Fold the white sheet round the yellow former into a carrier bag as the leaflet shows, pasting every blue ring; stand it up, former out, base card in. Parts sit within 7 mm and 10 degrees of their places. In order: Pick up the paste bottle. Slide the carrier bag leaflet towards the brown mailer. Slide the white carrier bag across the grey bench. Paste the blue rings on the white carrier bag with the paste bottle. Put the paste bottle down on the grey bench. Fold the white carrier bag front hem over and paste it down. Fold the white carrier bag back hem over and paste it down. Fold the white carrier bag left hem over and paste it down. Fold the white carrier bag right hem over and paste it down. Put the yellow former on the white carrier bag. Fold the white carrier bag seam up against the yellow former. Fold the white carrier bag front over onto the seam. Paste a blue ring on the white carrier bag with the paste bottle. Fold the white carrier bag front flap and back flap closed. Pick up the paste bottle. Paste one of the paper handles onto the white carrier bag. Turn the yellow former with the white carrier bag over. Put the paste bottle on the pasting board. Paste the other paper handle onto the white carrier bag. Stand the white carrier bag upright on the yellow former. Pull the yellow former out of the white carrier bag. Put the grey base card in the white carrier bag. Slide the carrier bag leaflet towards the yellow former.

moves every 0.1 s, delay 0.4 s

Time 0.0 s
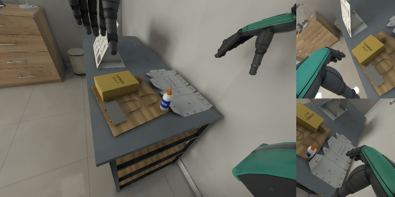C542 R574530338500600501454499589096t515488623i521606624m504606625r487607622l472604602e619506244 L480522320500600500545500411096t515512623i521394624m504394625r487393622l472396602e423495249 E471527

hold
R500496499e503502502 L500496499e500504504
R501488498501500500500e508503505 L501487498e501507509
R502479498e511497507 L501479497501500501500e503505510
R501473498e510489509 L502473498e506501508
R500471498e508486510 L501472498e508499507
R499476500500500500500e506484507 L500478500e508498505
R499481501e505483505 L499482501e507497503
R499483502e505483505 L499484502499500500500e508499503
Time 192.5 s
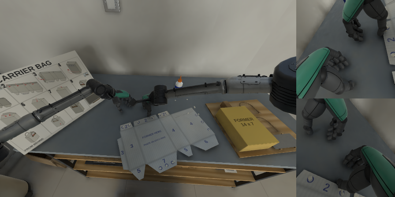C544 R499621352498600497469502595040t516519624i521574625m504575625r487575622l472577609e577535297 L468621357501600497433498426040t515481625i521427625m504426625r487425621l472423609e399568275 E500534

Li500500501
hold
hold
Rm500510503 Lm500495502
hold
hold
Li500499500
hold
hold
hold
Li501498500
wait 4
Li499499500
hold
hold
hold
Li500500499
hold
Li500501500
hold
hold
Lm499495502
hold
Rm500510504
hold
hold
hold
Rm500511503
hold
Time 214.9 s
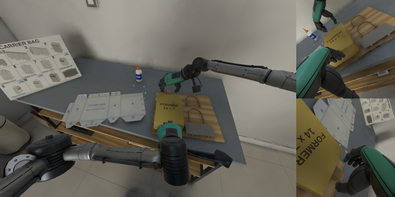C544 R531607375505594534401501513056t515511624i521582625m504582625r487583622l472585609e592541289 L524610300507600506487507401096t515512623i521394624m504394625r487393622l472397603e433585280 E500534

L500500500m500498500
hold
Rt500503500i500497500m500497500r500497500l500498500
Rt500505500i500495500m500495500r500495500l500495500
Ri500495500m500495500r500495500
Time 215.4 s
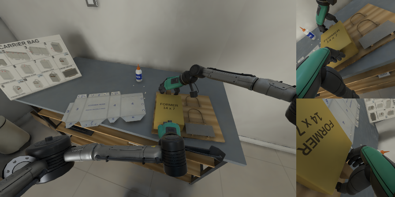C544 R532614377505594534401501513056t515511624i521582625m504582625r487583622l472585609e590544290 L524611303508600506487507401096t515512623i521394624m504395625r487393622l472397603e433585280 E500534

Rt500504500i500495500m500495500r500495500l500496500
Rt500504500i500495500m500495500r500495500l500495500 Lm500498500
Rt500504500i500495500m500495500r500495500l500495500
Rt500504500i500495500m500495500r500495500l500495500
Rt500504500i500495500m500495500r500495500l500495500
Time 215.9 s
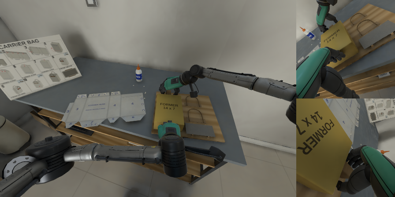C544 R532614377505594534401501513046t515516624i521577625m504577625r487577622l472579609e590544290 L524611303508599506487507401096t515512623i521394624m504394625r487393622l472397603e433585280 E500534

Rt500504500i500495500m500495500r500495500l500495500
Rt499504500i500495500m500495500r500495500l500495500
Rt499504500i500501500m501500500r500495500l500495500
Rt500505500i500502500m500501500r500495500l500495500 Lm500499499
Rt500505500r500495500l500495500
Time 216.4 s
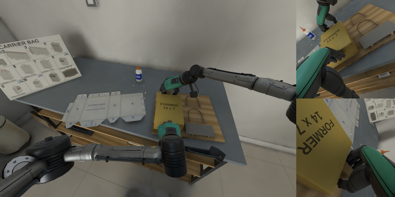C544 R532614377505594534401501513033t516521624i521570625m504570625r488570622l472572609e590544290 L524611303508599506487507401096t515512623i521394624m504393626r487393622l472397603e433585280 E500534

Rt500502500r500495500l500495500
Rt501508498i500495499m500497499r500498499l500501500
Rt501515496i500491498m500495499r500500499
Rt501514496i500493498m500496499
Rt501516495i500492498m500496498r501498499
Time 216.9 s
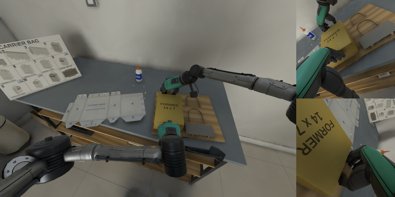C544 R532614377505594534401501513027t515527625i521570625m504568625r487563622l472564609e590544290 L524611303508599506487507401096t515512623i521394624m504394625r487393622l472397603e433585280 E500534

Rt502518494i500491498m500495498r501497499
Rt502519493i499490497 L500500503
Rt502520493i499489497m501493498l500498500 L501500507
Rt502521493i499488497 L501500509e500495504
Rt503524492i500486497m501492498r500497499 L501500509
Rt503527490i500485496m500491497r500496499 L500501508m501492499
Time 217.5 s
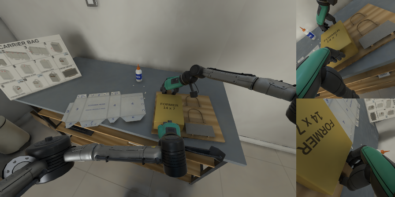C544 R532614377505594534401501513023t515529624i521567625m504567625r488562621l472565609e590544290 L524611303508599506487507401096t515512623i521394624m504394625r487393622l472397603e433585280 E500534

Rt504528489i500484495 Lm501489498
Lm501487498
Rr501495499 Lm500485497r500499499
Lm500484497r500498499
Lm500483496
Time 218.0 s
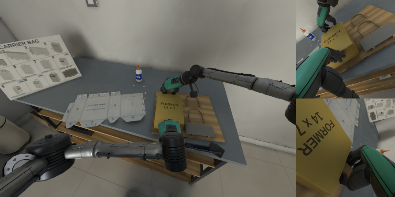C544 R532614378505594534401501513022t514529624i521567625m504567625r487562622l472563609e590544290 L525611305508599507487508401096t515512623i521394624m504401627r487394622l472397603e433584281 E500534

Rr501497499 Lm500482495
Lm500481495
Lm500481495
Lm500480494
Lr500501500
Lm499480493
Lm499480493
Lm499479493
hold
Lm499479493
L499499505
Lm499479493
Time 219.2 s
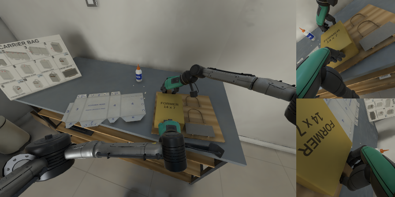C544 R533614379505594535401501514022t514530624i521567625m504567625r487562622l472563609e590544290 L525611305508599506487507401096t515512623i521394624m504395626r487394621l472397603e433584281 E500534

Rt506528489
Lm500479492
Rt504518494i499490497m500494498r500498499 L499499503t500491501i500504501m500496498r500506500l500504502
Rt500503500i500498500m500499500r500499500 L498499499t500490501i500510501m500507499r500511500
Rt500499500i500501500m500501500r500501500l500501500 L498499494t500491501i500507501m500509500r500506500l500505502
Rt500499500i501502500m500502500r500502500l500502500 L498499488i500505500m500505500r500505500l500502501
Rt500499500i500502500m500502500r500503500l500503500 L498496485t500495501i500501500m500501500
Rt500498500i500502500m500503500r500504500l500503500 L497488488499500501500t500490501i500504501m500501500
R500495501t500492500i500506500m500507500r500510500l500510500 L496481493t501500500i500499500
R500484503t500487500i500512500m500512500r501516499l500513500 L493481496499499502500t500504499i500501499m500502500
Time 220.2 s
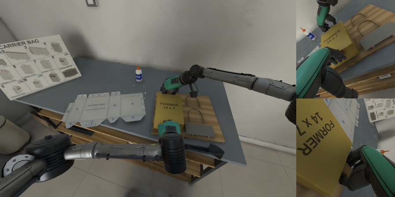C544 R532614377505594534401501513026t514527624i521568626m503568625r487563622l472564609e590544290 L524611303508599506488507401084t515502624i521403626m504403625r488402621l473405607e433584280 E500534

R501472502499503501500t501484500i500515500m500515500r501513500l500518500 L490485499i500500499
R504465496497510503500t501483500i500517500m501516500r501518500l501515499 L486489501499499501500
R507465487494516504500t500485500i500514500m501514500r500516500l501513498e519472489 L483492503499499501500e487494502
R511473477493519504500t500490500i500507500m500507500e524471484 L481496505499499502500
R516482469493520504500l500504499e529475477 L478499508500498502500
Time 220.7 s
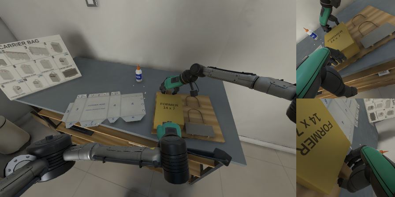C544 R532608378505594533401500514052t514514625i521581626m503582626r487579622l472581610e591541290 L521603299506600505488506401080t515500624i521406625m504405625r488405621l473404607e433584281 E500534

R520491461493519505500l500503499e532480471 L476502509
R521495456493519505500e532482466 L475503509499499501500
R522497454493519505500e530487464 L474504510499499502500
R522497454493519505500e530496460 L474504510499499502500
R523498454492519505500e529508458 L474504510
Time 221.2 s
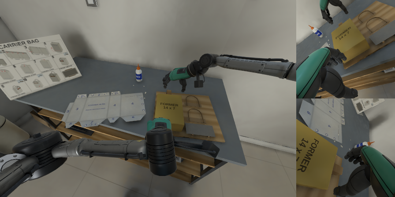C545 R538596367506597523410496543080t515499625i521594626m504594626r487595622l472594607e605528279 L511601301504600504491505401081t515501624i521406625m504406625r488405621l473404607e424581280 E500534

R523497455492520504500 L475503510500499501500
R523499455492520504500 L475504509499498501500
R520497462494516503500 L478502508
R512499479496509501500 L488502504500500501500
R504500494 L497500501500500501500
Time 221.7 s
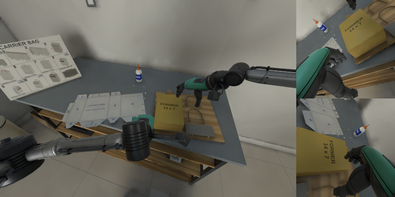C544 R549594342502600509430495572080t515499625i521594626m504594626r487595622l472596607e620528258 L497604307502600503492503400081t515501624i521406625m504406625r488405621l473404607e410578276 E500534

L500500501
hold
hold
hold
B501503499
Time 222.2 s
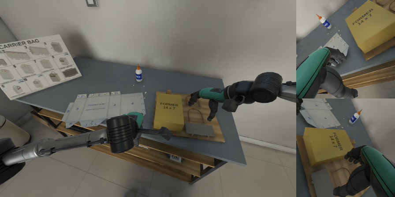C544 R555594329499600503446497584080t515499625i521594626m504594626r487595622l472596607e625531246 L490605309500600502493502400081t515501624i521406625m504406625r488405621l473404607e405577273 E500534

B503510497
B507518494
R497500501500500500500 B510527492
R497500501 B513535489
B515542487
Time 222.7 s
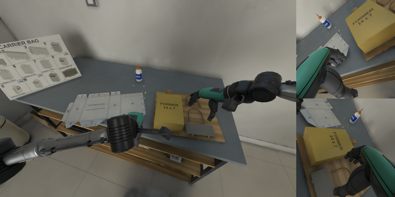C544 R555594329499600502445498584080t515499625i521594626m504594626r487595622l472596607e623531247 L490605310500600502493502400081t515501624i521406625m504406625r488405621l473404607e404577274 E500534

B518548485
B520554483
B522559481
B523563480
B525565479
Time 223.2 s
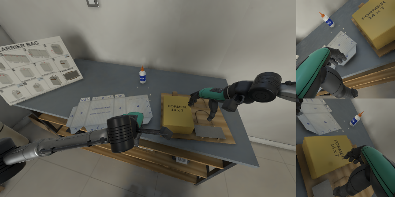C544 R555594329499600502445497584080t515499625i521594626m504594626r487595622l472596607e622531247 L490605310500600502493502400081t515501624i521406625m504406625r488405621l473404607e403577275 E500534

B525567478
B525567478
B525567479
B525565480
B523562480
